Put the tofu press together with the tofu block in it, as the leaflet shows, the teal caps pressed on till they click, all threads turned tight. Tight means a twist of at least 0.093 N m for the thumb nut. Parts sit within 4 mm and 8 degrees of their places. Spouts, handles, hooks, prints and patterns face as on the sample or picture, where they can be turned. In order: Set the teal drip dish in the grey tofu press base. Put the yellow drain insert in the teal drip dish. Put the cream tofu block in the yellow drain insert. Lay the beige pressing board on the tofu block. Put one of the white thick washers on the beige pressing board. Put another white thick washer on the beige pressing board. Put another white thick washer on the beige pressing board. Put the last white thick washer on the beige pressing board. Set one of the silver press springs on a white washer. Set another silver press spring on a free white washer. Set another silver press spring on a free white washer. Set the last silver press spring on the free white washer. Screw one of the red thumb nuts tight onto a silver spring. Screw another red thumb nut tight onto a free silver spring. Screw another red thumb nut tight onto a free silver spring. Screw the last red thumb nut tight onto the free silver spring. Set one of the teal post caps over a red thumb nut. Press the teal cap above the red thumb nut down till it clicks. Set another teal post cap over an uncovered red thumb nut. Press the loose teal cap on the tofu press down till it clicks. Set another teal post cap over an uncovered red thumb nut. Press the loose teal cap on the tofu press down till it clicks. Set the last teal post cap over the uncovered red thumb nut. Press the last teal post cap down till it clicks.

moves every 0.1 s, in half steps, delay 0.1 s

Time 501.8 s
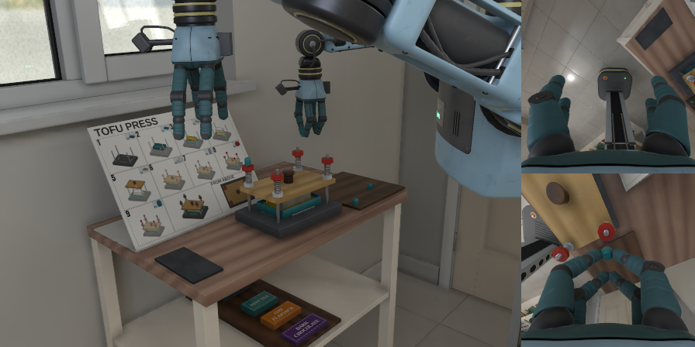C518 R531576559501600500472500596011t519485631i519512631m481507631r481495631e607515557 L477539423500600500511500599112t519566631i519434631m481434631r481566631e519496359

R501510496500500502500
hold
R500504498
hold
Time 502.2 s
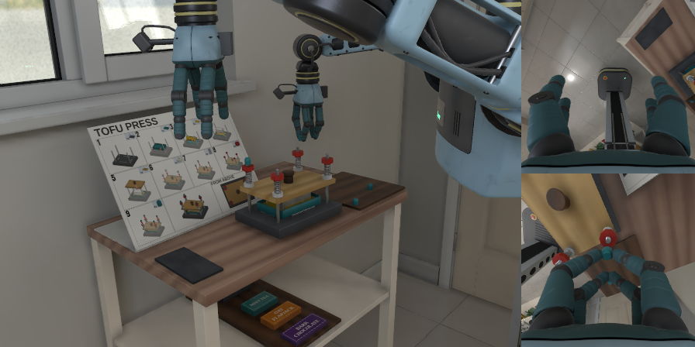C518 R530578559500600500472500596011t519485631i519512631m481507631r481495631e606516558 L478539423500600500511500599112t519566631i519434631m481434631r481566631e519496359

hold
hold
hold
R494500497
R486504496
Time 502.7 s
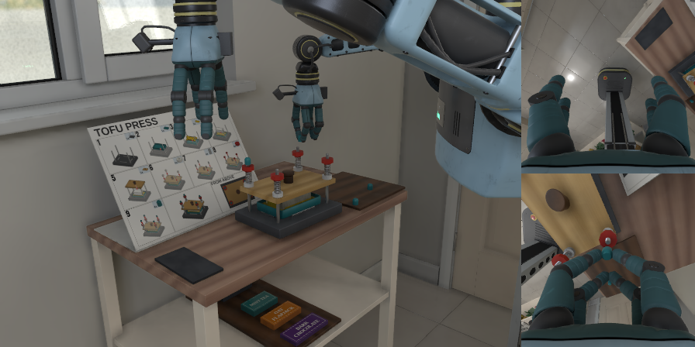C518 R529579559500600500472500596011t519485631i519512631m481507631r481495631e606516558 L478539423500600500511500599112t519566631i519434631m481434631r481566631e519496359

R486510496
R490512497
R497512495
R501512496
